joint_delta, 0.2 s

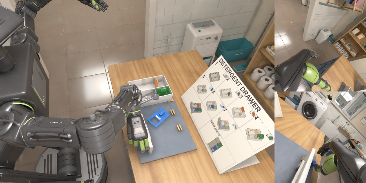R joints 113 29 -128 102 85 -106 154, 460 -285 80, -1 -22 -97, 0 -97 22, 35, tips 15 22 125, 24 72 126, 7 72 125, -10 40 66, -21 39 60. L joints 108 97 -74 116 -93 76 -69, 430 431 308, 62 -59 -52, -43 -80 40, 96, tips 15 12 123, 21 -106 124, 4 -106 125, -13 -107 122, -28 -104 102. Torso joints 406. Base. Camera 348 -645 892, 16 61 -78, 97 -25 0

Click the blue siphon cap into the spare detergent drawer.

R489498498496494506505490t500505500i500494500m499496500l500500499 L500499500500500500500500 B500500500
